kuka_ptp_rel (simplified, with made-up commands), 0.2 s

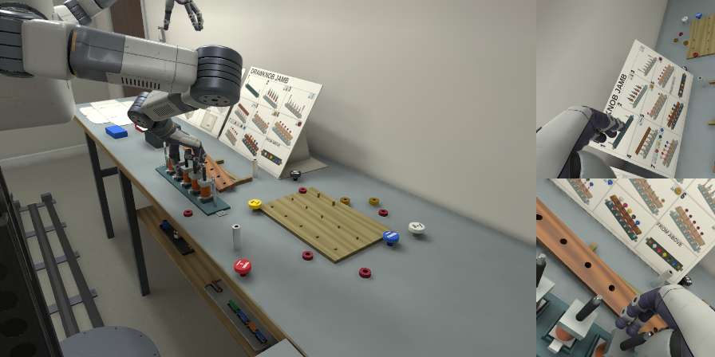R joints 79 17 -119 122 26 -81 113, 395 10 65, 0 2 -100, 98 17 1, 38, tips 15 20 124, 24 73 126, 6 73 126, -10 43 57, -22 41 51. L joints 94 74 -63 96 105 -85 -14, 511 377 432, 0 0 -100, -77 64 0, 96, tips 15 12 123, 21 -106 124, 4 -106 125, -13 -107 122, -28 -104 102. Torso joints 807. Base. Camera 148 -1027 509, 40 81 -42, 90 -44 -1

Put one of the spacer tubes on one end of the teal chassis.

R: GRIP(42.4)
R: SET_thumb({thumb_x 0.0, thumb_y 1.8, thumb_z -0.1})
R: SET_index({index_x -1.0, index_y -1.2, index_z 0.0})
R: SET_ring({ring_x 0.0, ring_y -0.1, ring_z 1.6})
R: SET_little({little_x 0.0, little_y -0.1, little_z 1.6})
